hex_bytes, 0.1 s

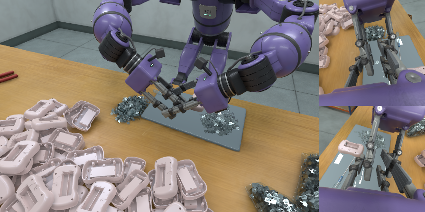R 63 393 503, 75 61 -25, -32 0 -95, 44. L 44 392 487, -75 62 25, 32 0 95, 44. Camera 1193, 1 63 78, 100 -2 0

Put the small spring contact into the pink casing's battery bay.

800800800800800800A8A800800800800800800A78
